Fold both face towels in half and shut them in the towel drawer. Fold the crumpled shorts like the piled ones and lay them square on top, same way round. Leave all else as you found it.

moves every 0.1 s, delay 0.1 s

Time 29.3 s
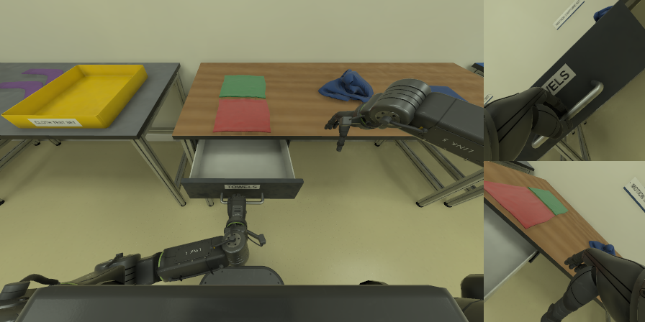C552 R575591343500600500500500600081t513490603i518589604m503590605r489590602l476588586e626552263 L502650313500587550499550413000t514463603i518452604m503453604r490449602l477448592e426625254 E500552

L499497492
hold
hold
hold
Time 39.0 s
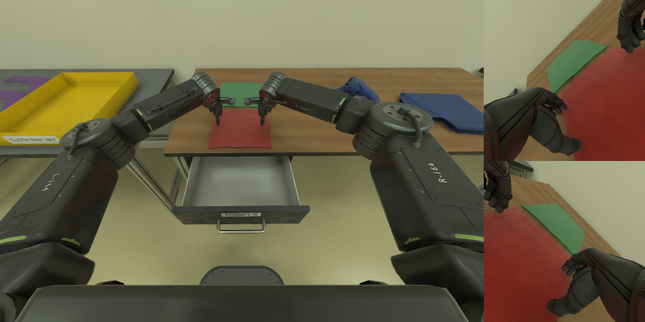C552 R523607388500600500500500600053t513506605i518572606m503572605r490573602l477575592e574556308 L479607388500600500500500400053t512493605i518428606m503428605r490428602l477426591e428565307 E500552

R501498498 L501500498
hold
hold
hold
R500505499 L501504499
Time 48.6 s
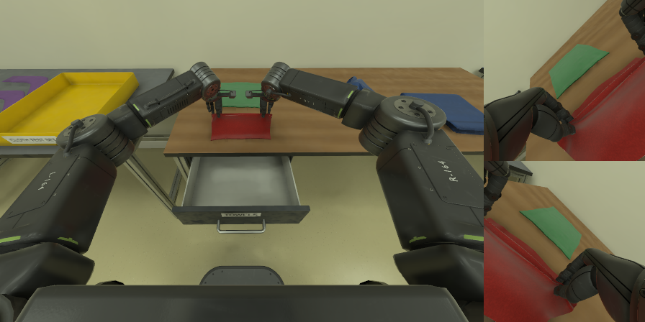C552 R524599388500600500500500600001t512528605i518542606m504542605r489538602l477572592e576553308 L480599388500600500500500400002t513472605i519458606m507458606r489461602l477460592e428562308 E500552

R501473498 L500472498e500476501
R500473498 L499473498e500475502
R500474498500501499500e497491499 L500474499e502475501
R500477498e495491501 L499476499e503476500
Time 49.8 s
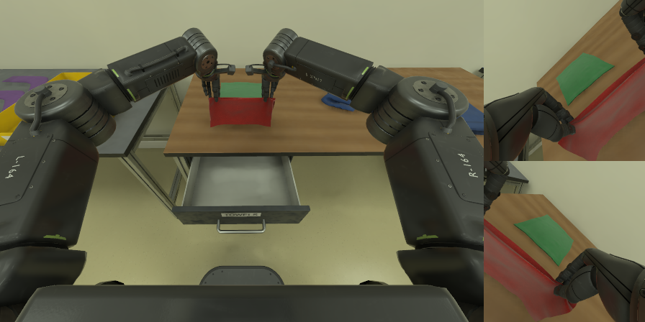C552 R524583387501600500500500600001t512528605i518542605m504542605r489538602l477572592e575545308 L480583387500600500500500400002t513472605i519458606m507458606r489461602l477460592e428546308 E500552

hold
hold
hold
hold
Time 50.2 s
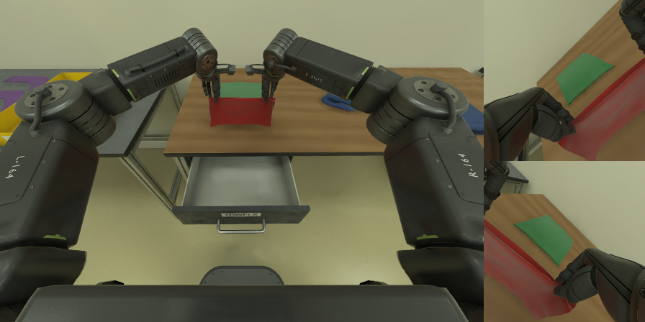C552 R524583387501600500501500600001t512528605i518542605m504542605r489538602l477572592e575545308 L480583387500600500500500400002t513472605i519458606m507458606r489461602l477460592e428546308 E500552

hold
hold
hold
hold
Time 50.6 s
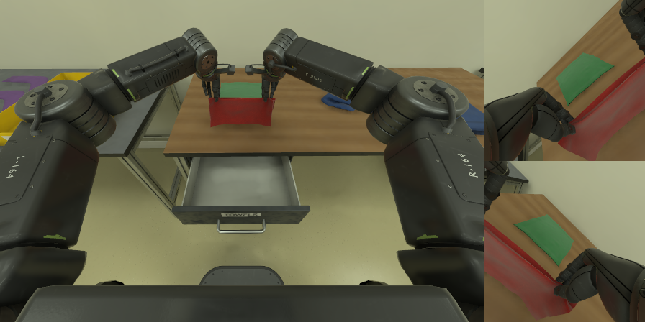C552 R524583387501600500501500600001t512528605i518542605m504542605r489538602l477572592e575545308 L480583387500600500500500400002t513472605i519458606m507458606r489461602l477460592e428546308 E500552

hold
hold
hold
hold
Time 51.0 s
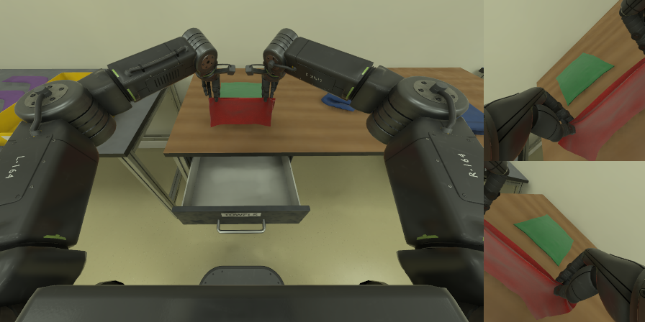C552 R524583387501600500501500600001t512528605i518542605m504542605r489538602l477572592e575545308 L480583387500600500500500400002t513472605i519458606m507458606r489461602l477460592e428546308 E500552

hold
hold
hold
hold
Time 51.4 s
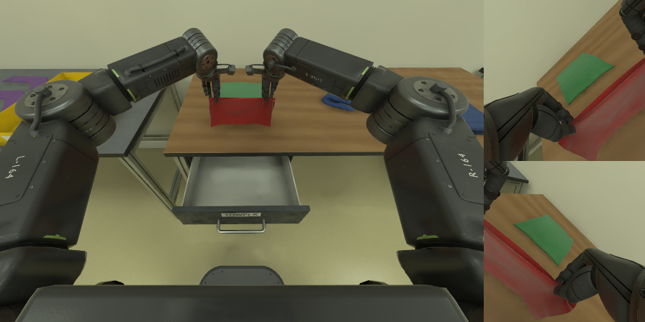C552 R524583387501600500501500600001t512528605i518542605m504542605r489538602l477572592e575545308 L480583387500600500500500400002t513472605i519458606m507458606r489461602l477460592e428546308 E500552

hold
hold
hold
R500499490 L500499491e495498498
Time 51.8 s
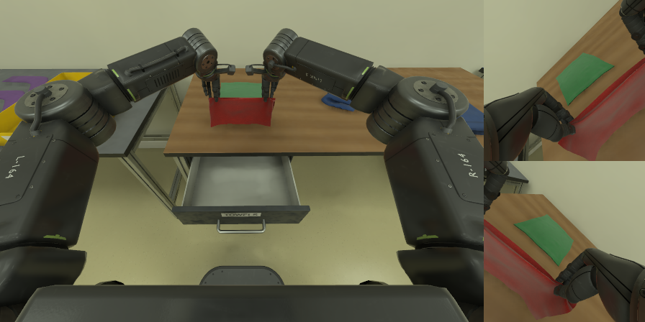C552 R524583387501600500501500600001t512528605i518542605m504542605r489538602l477572592e575545308 L480583387500600500500500400002t513472605i519458606m507458606r489461602l477460592e428546308 E500552

R500499481e512494496 L500499482e489491495
R500498470e519485492 L499499470e481483491
R500499462e522479489 L499499461e477481488
R500499457e523478487 L499500457e476479486
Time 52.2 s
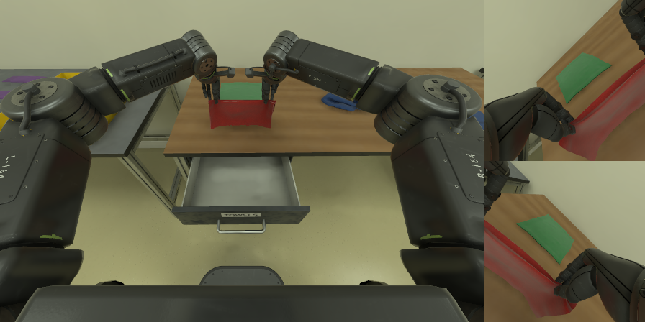C552 R524583383501600501501499600001t512528605i518542605m504542605r489538602l477572592e579543306 L480583383500600501500501400002t513472605i519458606m507458606r489461602l477460592e425544306 E500552

R500500455e521478486 L500501456499500499500e478480486
R501501456e519482487 L500501457e482478486
R501501457e517481487 L500501457e485480487
R501501458e514481487 L500501458e487478487
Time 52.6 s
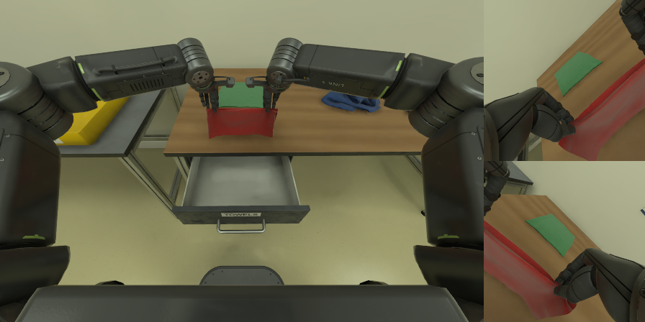C552 R524583369501600501500499600001t512528605i518542605m504542605r489538602l477572592e587535302 L480583370500600501500501400002t513472605i519458606m507458606r489461602l477460592e417536302 E500552

R500501459499499501500e513484488 L499501459e488481487
R500501460e511484488 L499501460e489485488
R500501461e509484488 L499501461e491486489
R500501462e507485489 L500502462e493484489
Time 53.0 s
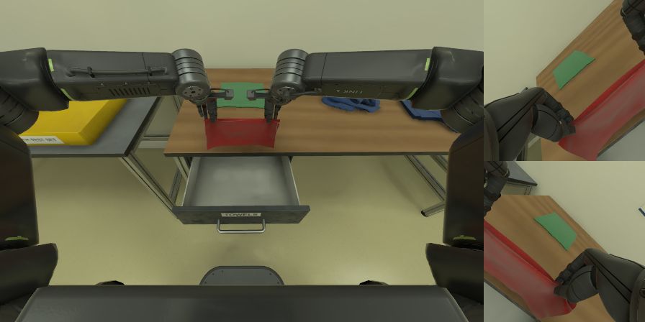C552 R524583356500600501500499600001t512528605i518542605m504542605r489538602l477572592e592530298 L479583356500600501500501400002t513472605i519458606m507458606r489461602l477460592e412530297 E500552

R500502463e505484490 L500502463e494485490
R500504464497500500500e503484491 L500504464498500500500e496485490
R501508465496500500500e502488493 L500507465496499500500e498486492
R501514466494500499500 L500514466495499500500e499492495
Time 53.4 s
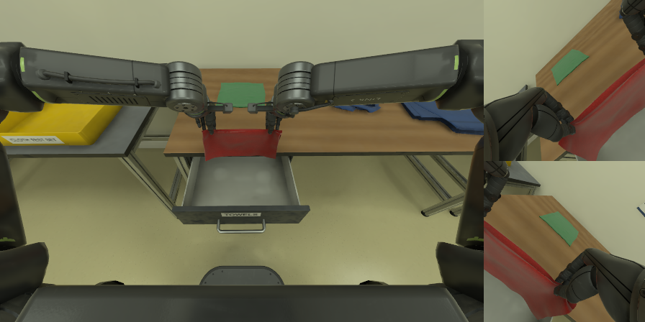C552 R524584344499600501500499600001t512528605i518542605m504542605r489538602l477572592e594524294 L480585344501600500500500400002t513472605i519458606m507458606r489461602l477460592e409525294 E500552

R500520467494500499500 L500520467494500500500e500500499
R500526469494500500500 L500526469494500500500e499506502
R500530470494500500500 L500530470493500500500
R500532471494500500500 L500532471494500500500
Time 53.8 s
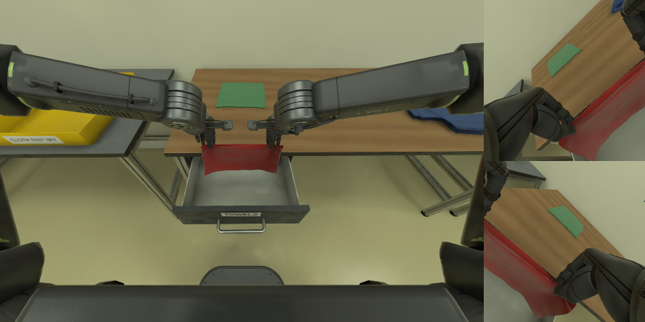C552 R524590333500600495500505600001t512528605i518542605m504542605r489538602l477572592e595524293 L480590333501600495500495400002t513472605i519458606m507458606r489461602l477460592e409524293 E500552

R501532472494500500500 L500532472494500500500
R500531473494500500500 L500532474494500500500
R500531475494500500500 L500531475494500500500
R500532476495500500500 L500531477495500500500e504514508
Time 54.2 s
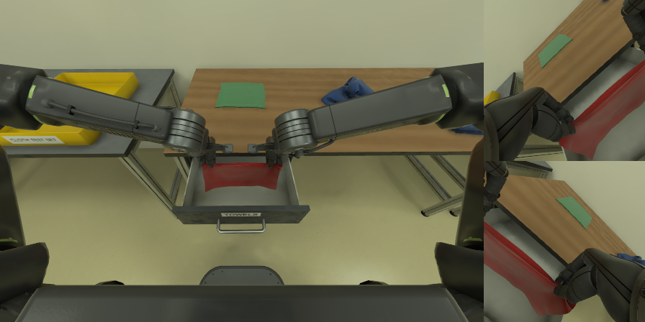C552 R524601324500599488500512599001t512528605i518542605m504542605r489538602l477572592e595528295 L479601324501599488500488401002t513473605i519458606m507458606r489461602l477460592e409528295 E500552

R500532478495499500500 L500532477495500500500
R500531480496500500500 L500532480496500500500
R500530482496500500500 L500530482496500500500
R500525485497500500500 L500525486497500500500
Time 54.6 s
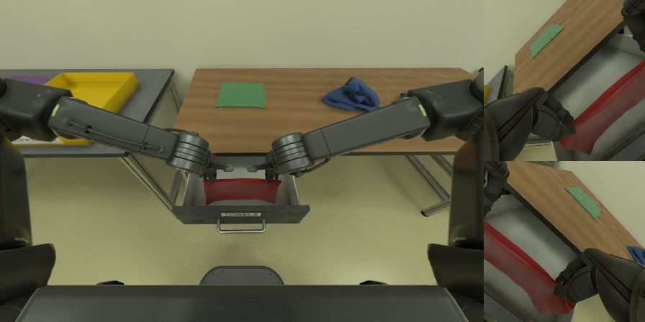C552 R524612317500598483500517598001t512528605i518542605m504542605r489538602l477572592e594534298 L480612317501598482500482402002t513473605i519458605m507458606r489461602l477460592e410533297 E500552

R500519489497500500500 L500519489497500500500
R501511493 L500511493
hold
R500501498
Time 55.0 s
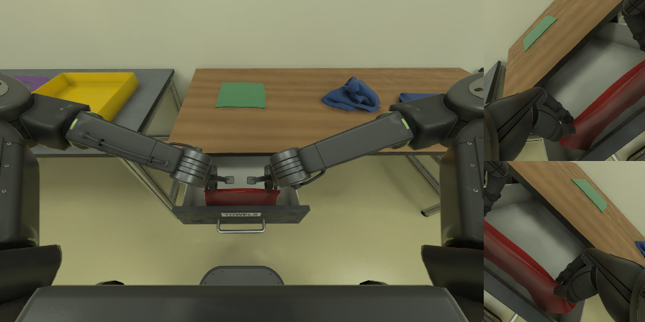C552 R524619313500598479500521598001t512528605i518542605m504542605r489538602l477572592e593539300 L480619313501598479501479402002t513473605i519458605m507458606r489461602l477460592e411538299 E500552

hold
hold
hold
hold
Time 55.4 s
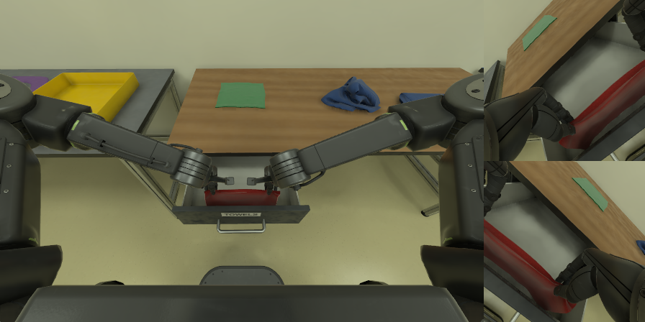C552 R524619313500598479500521598001t512528605i518542605m504542605r489538602l477572592e593539300 L480619313501598479500479402002t513473605i519458605m507458606r489461602l477460592e411538299 E500552

hold
hold
R500503495 L500503495
R500506491e497502502 L500506490
R500511488 L500510487
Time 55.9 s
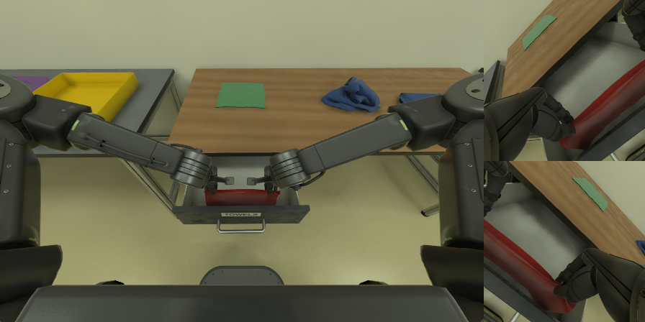C552 R524619312500598479500521598001t512528605i518542605m504542605r489538602l477572592e593539300 L480619313501598479500479402002t513473605i519458605m507458606r489461602l477460592e411539299 E500552

R501514487 L500513487501501501500e505508505
R501516491501499500500 L500515491e505510505
R501517496 L500517496e504511505
R500517504502500500500 L500517504502500500500e503512504
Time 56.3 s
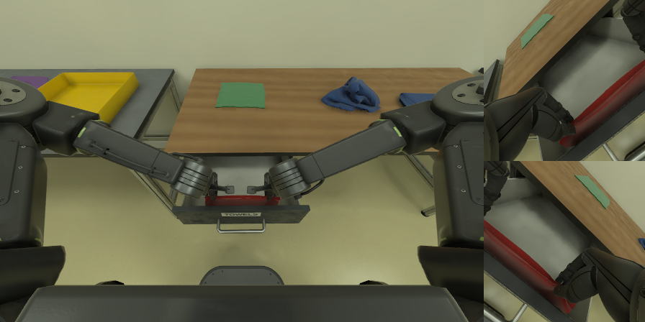C552 R524624309500598479500521598001t512528605i518542605m504542605r489538602l477572592e592542301 L480623309500598480500480402002t513473605i519458605m507458606r489461602l477460592e412541301 E500552

R500517510502500500500 L499517510e503511503
R500516514503500500500 L499516514503500500500e503511503
R500515515504500500500 L499516515504500500500e503511503
R500514516504500500500 L500515515504500500500e503511503
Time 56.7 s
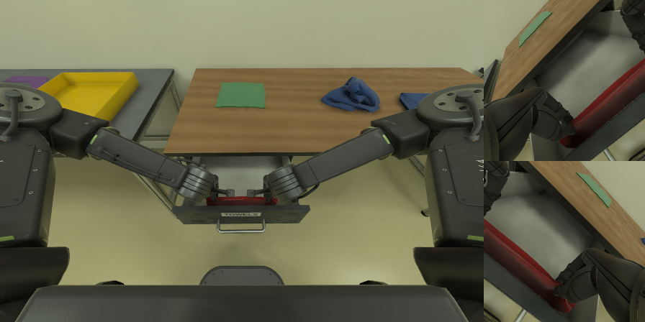C552 R524629311500598481500519598001t512528605i518542605m504542605r489538602l477572592e591545302 L479629311500598481500481402002t513473605i519458605m507458606r489461602l477460592e413545302 E500552

R500514516505500500500 L500514516505500500500e504511503
R500514516505500500500 L500513516505500500500e504510503
R500513516505500500500 L500513516505500500500e504510503
R500513516505500500500 L500513516505500500500e504509503
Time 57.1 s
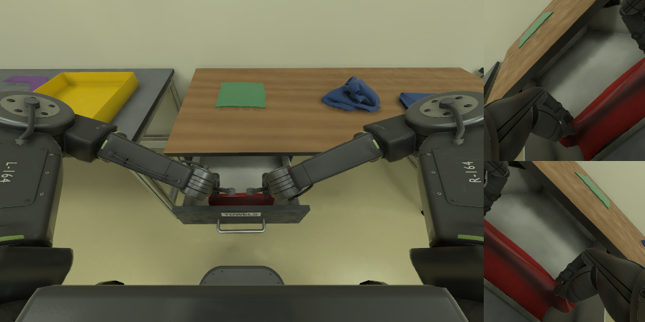C552 R524634317500599486500514599001t512528605i518542605m504542605r489538602l477572592e589549303 L479634317500599486500486401002t513473605i519458606m507458606r489461602l477460592e414548303 E500552

R501513516505500500500 L500513516505500500500
R501512517505500500500 L500512517505500500500
R501512517505500500500 L500511517505500500500
R500511517505500500500 L499511517505500500500
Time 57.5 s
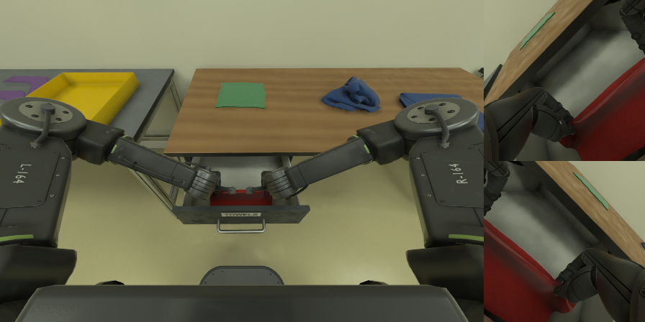C552 R524639323500600491500509600001t512528605i518542605m504542605r489538602l477572592e588552304 L480639323500600491500491400002t513472605i519458606m507458606r489461602l477460592e416552304 E500552

R500511517505500500500 L499511518506500500500
R500510518506500500500 L499511517506500500500
R500510518506500500500 L500510518506500500500
R500510518506500500500 L500510518506500500500e498519498
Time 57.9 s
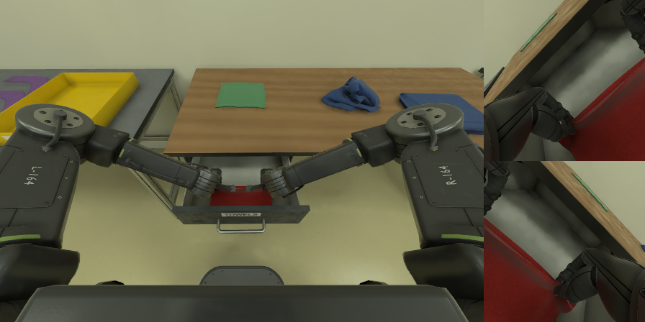C552 R524643329500600497500503600001t512528605i518542605m504542605r489538602l477572592e587555304 L479643329499600497500497400002t513472605i519458606m507458606r489461602l477460592e417555304 E500552

R500510518506500500500 L500510518506500500500e499520498
R500510518506500500500 L499510518506500500500e501516499
R500510517506500500500 L499509518506500499500
R500509517506500500500 L500508517506500499500
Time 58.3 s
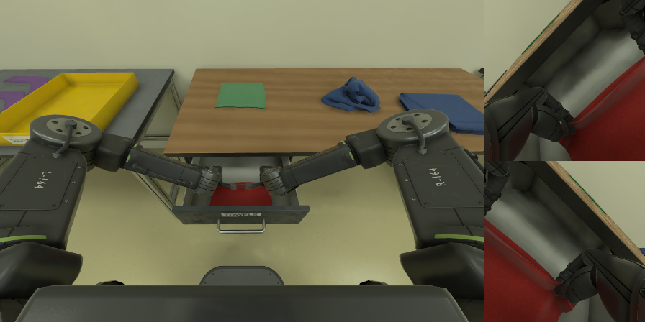C552 R524646336500600503500497600001t512528605i518542606m504542605r489538602l477572592e585559305 L479647336499600503500503400002t513472605i519458606m507458606r489461602l477460592e417561304 E500552

R501507516505500500500 L500507516505500500500
R501506513504500501500 L500506513504500500500t504464482
R500504510503500501500 L500504510504500500500e501510499
Le498508498
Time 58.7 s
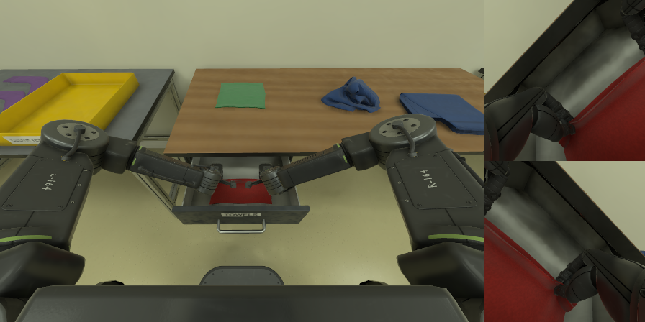C552 R524649341500600508500492600001t512529605i518542606m504542605r489538602l477572592e584561305 L479649341500600508500508400002t513472605i519457606m507457606r489461602l477460592e418563304 E500552

hold
R500499500501500500500
hold
hold
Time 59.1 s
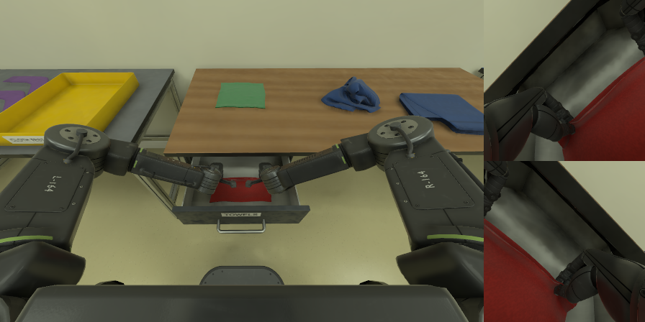C552 R524650343500599510500490599001t512529605i518542606m504543605r489538602l477572592e583562305 L479650343500599511500511401002t513472605i519457606m507457606r489461602l477460592e418565304 E500552

Rt505533483m501490495 Lt504465483m497511494
Rt503524489i498489494m500497497r499506501l500498500 Lt502475489i498512494m497505496r500495501l498495501
Rt501505497i500507500m499509499r499514501l500495500 Lt500495497i499495499m498493499r500489501l498485501
Rt500491499i500516500m499517500r500520501l500494500 Lt500510500i499484500m499485499r499482501l499478501
Rt502487500i502515500m499513499r500515500 Lt499512499i496482499m499486499r500482499l500483500
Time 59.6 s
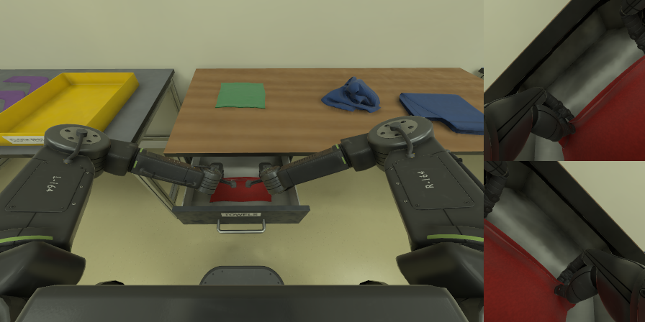C552 R524650343500599510500490599003t511529604i515545606m504545605r489543603l477570592e583562305 L479650343500599511500511401004t514472605i521456606m504454606r489457603l476456593e418565304 E500552

Rt501485501i502515499m499512500r501511499l500498500 Lt499514500i497483499m498486499r501488499l501492499
Rt500493501i501507499m499505500r501506499l500497500 Lt500506500i499493500m499494500r501494499l501496499
Ri500502500 Lt500501500i500499500
Rt500501500 Lr500499500
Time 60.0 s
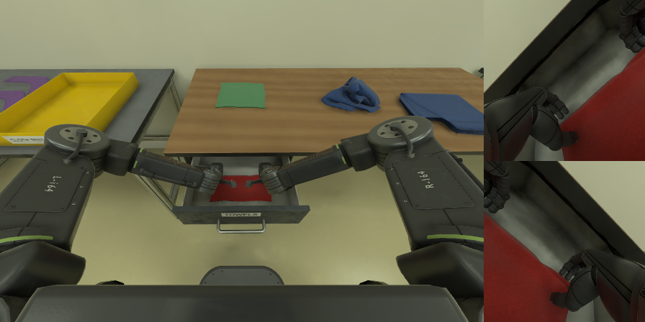C552 R524650343500599510500490599033t513516604i518562605m503561605r489560602l477565592e583562305 L479650343500599511500511401034t512484604i517437605m503438605r490440602l476439592e418565304 E500552

hold
Rt500501500
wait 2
R500491498 L500490498499500500500
R500480496499500500500 L500480497498500500500
R500466493497500500500 L501466494497500500500
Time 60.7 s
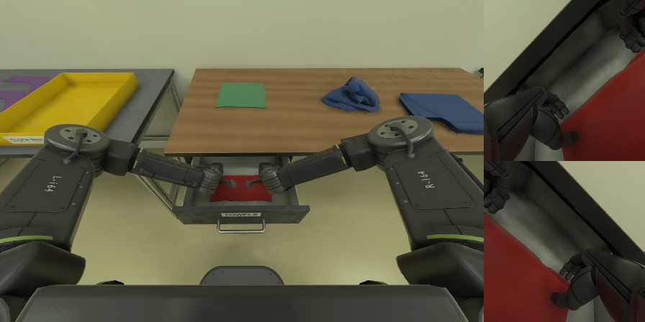C552 R524649343500599510500490599031t513517605i518561606m503561605r490562602l477563592e584562305 L479650343500599510500510401031t513483604i518439605m503438605r490439602l477437592e418565304 E500552

R500457490495500500500 L501458491495500500500e490471498
R500455488494500499500 L501455488494500500500e490466498
R500457487494500499500 L500457488494500500500
R500465488494500499500 L500465489494500500500
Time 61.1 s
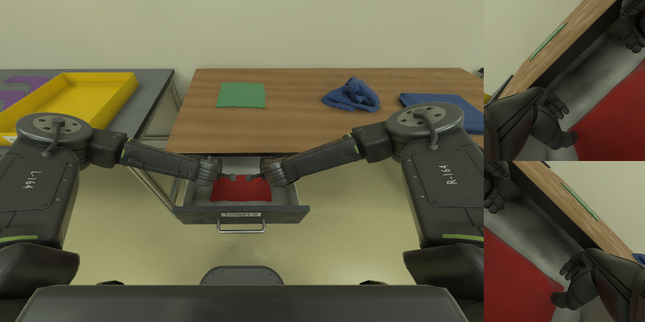C552 R524637340500600506500494600031t513518605i518561606m503561605r490562602l477563592e587553304 L480637340500600506500506400031t513483604i518439605m503438605r490439602l477437592e415557303 E500552

R500473490495500500500e504477496 L500473490495500500500
R500484494 L500484493
hold
hold
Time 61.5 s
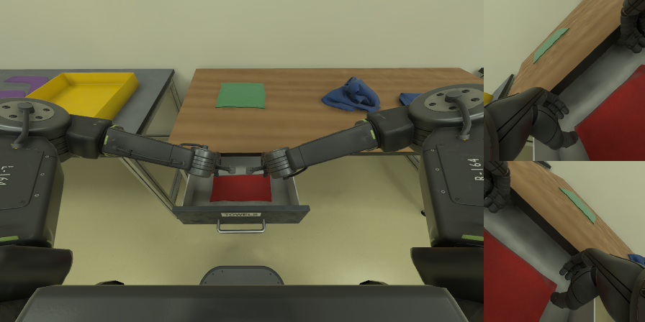C552 R524628337500600501500499600031t513518605i518561606m503561605r490562602l477563592e589545303 L480628337500600500500500400031t513483604i518439605m503438605r490439602l477437592e412550302 E500552

R500499499
hold
L500499499
R500493499t500494500i500505500m500505500r500505500l500506500 L500493499t500506500i500494500m500494500r500494500l500493500
R500481500t500489500i500511500m500511500r500511500l500511500 L500481500t500511500i500489500m500489500r500489500l500489500
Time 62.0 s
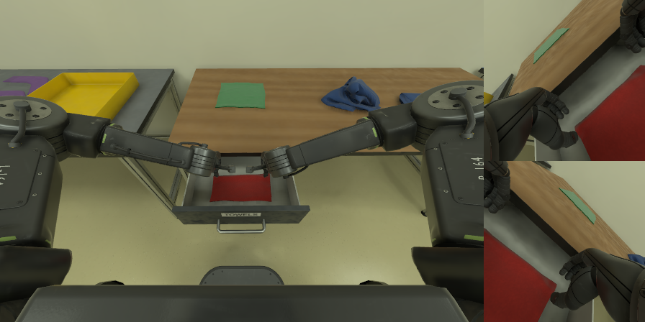C552 R524627337500600500500500600031t513518605i518561606m503561605r490562602l477563592e589544303 L480627337500600500500500400031t513483604i518439605m503438605r490439602l477437592e412549302 E500552

R501468502 L501468502e497479496
R502458505 L502458505e498473495
R502456511 L503456512e501473496
R503460520l500501499 L503460520e502477497
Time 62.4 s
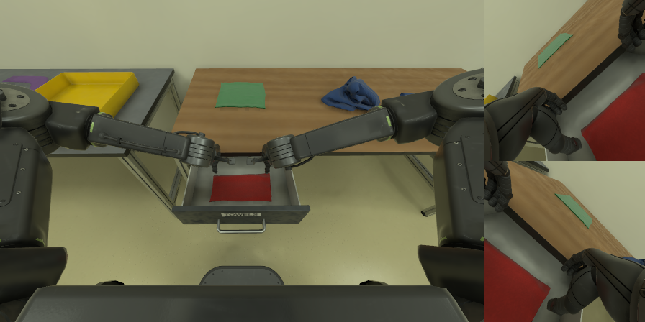C552 R525617338500600500500500600052t513507605i518572606m503572605r490572602l476574592e590539301 L480617338500600500500500400052t513493604i518428605m503428605r489428602l477426592e411544301 E500552

R502468531 L502468531e506483500
R501474544l500502499 L501474543
R499479553 L500479553
R499484559l500502499 L499484559
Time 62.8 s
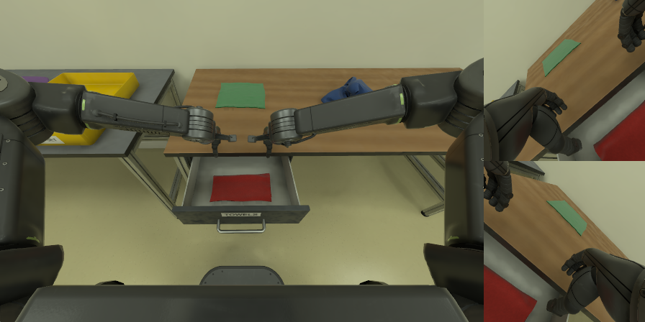C552 R525607349500600500500500600053t513506605i518572606m503572605r490572602l477573592e591533299 L481607349500600500500500400053t513494604i518428605m503428605r489428602l477426592e412537300 E500552

R499489560 L499489560e521503511
R500494558 L499494558e525506513
R500497556 L499497556501500500500e527510514
R500499555 L499499555e530512514
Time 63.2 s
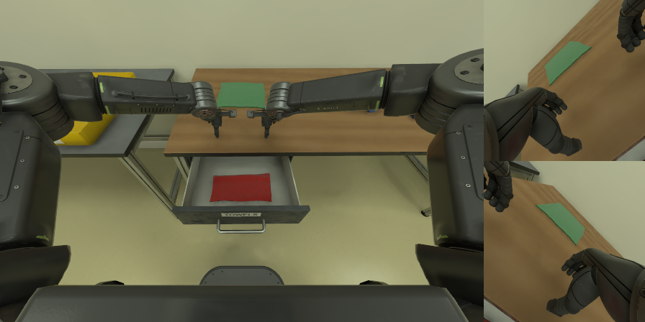C552 R525603369500600499500501600053t513506605i518572606m503572605r490572602l478572593e584533302 L480603369500600499500499400053t513494604i518428605m503428605r489428602l477426592e419537303 E500552

R500501553 L499501553
R500502550 L500502550
R500503543 L500503542
R500503534 L500503534
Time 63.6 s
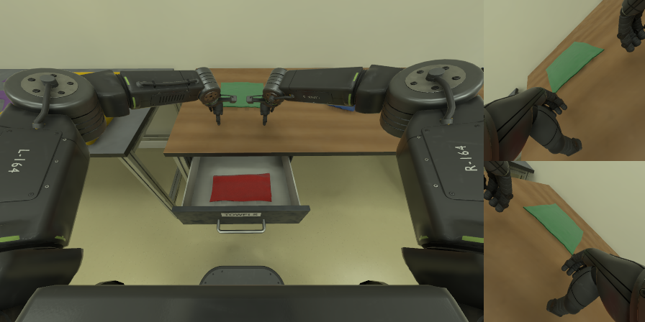C552 R525603386500600499500501600053t513506605i518572606m503572605r490572602l478572593e575539307 L480603386500600499500499400053t513494604i518428605m503428605r489428602l477426592e429542307 E500552

R500503522 L500502522
R500501511 L500502511
hold
L499500500
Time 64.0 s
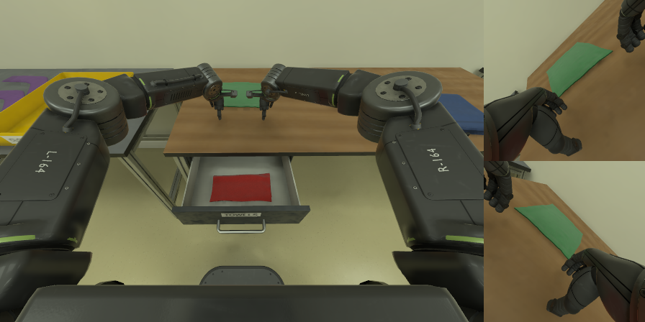C552 R525604394500600500500500600053t513506605i518572606m503572605r490572602l478572593e568544309 L480604394500600499500499400053t513494604i518428605m503428605r489428602l477426592e436546310 E500552

hold
hold
hold
B505500500
B513500500
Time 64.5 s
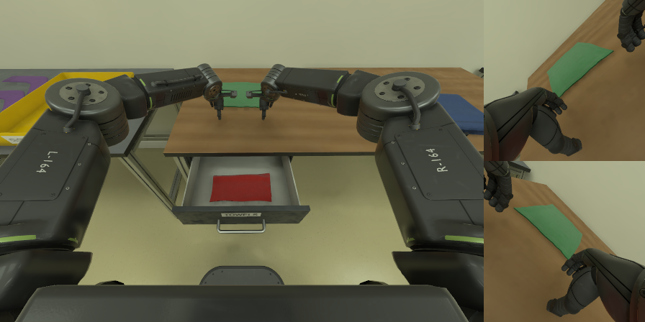C552 R525604394500600500500500600053t513506605i518572606m503572605r490572602l478572593e568544309 L480604394500600500500500400053t513494604i518428605m503428605r489428602l477426592e436546310 E500552

B522500500
B530500500
B538500500
B544500500
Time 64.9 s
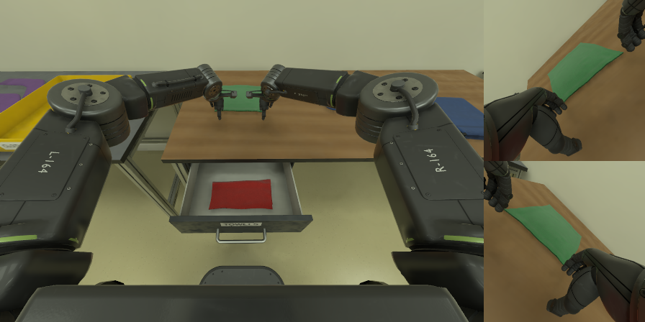C551 R525604394500600500500500600053t513506605i518572606m503572605r490572602l478572593e567544308 L480604395500600500500500400053t513494604i518428605m503428605r489428602l477426592e436547308 E500552

B548500500
B551500499
B553500499
B552500500
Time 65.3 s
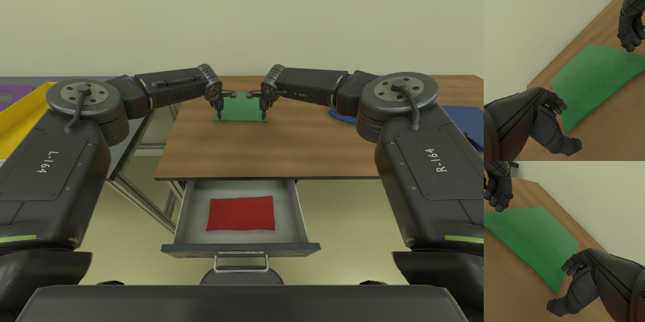C552 R525604394500600500500500600053t513506605i518572606m503572605r490572602l478572593e568544307 L480604394500600500500500400053t513494604i518428605m503428605r489428602l477426592e436546307 E500552

B550500500
B546500500
B540500500
B533500500
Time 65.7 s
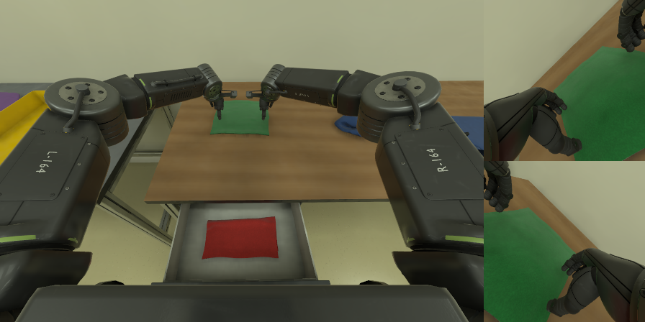C552 R525604394500600500500500600053t513506605i518572606m503572605r490572602l478572593e568544307 L480604394500600500500500400053t513494604i518428605m503428605r489428602l477426592e436546307 E500552

B526500500
B517500500
hold
hold
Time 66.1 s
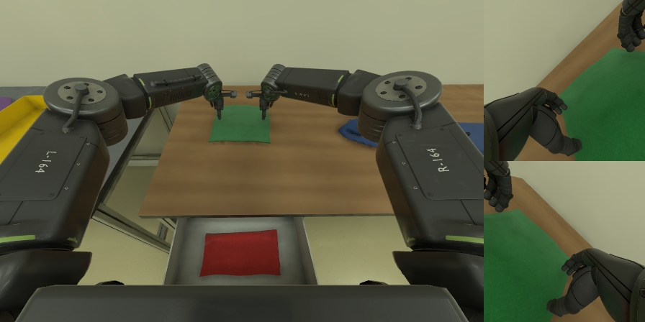C552 R525604393500600500500500600053t513506605i518572606m503572605r490572602l478572593e568543308 L480604393500600499500499400053t513494604i518428605m503428605r489428602l477426592e436546308 E500552

hold
R500506499 L500506500 B500500500
R500515502500501500500 L500515504500501500500
R500520503 L500520506
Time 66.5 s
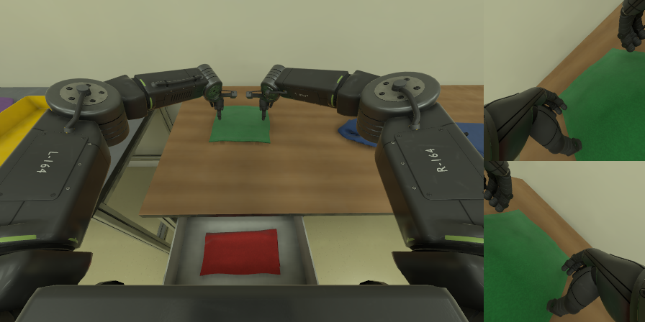C551 R525605394500600500500500600053t513506605i518572606m503572605r490572602l478572593e568544310 L480605395500600500500500400053t513494604i518428605m503428605r489428602l477426592e436547310 E500552

R500520501500502500500 L500519505
R500518500 L501519503501501500500
R501518500 L500518503501501500500
R501513500 L500514502
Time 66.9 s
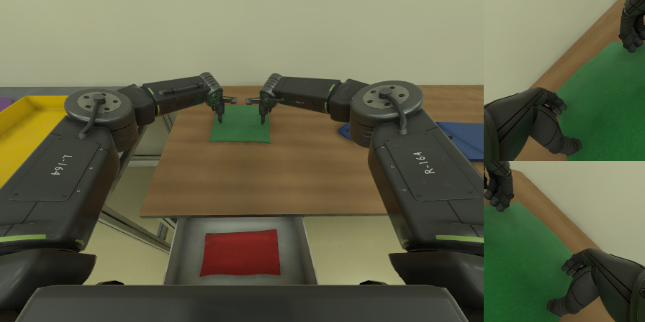C552 R525612395500600500502500600053t513506605i518572606m503572605r490572602l478572593e566548310 L480612396500600500499500400053t513494604i518428605m503428605r489428602l477426592e439551310 E500552

hold
hold
hold
R500499498
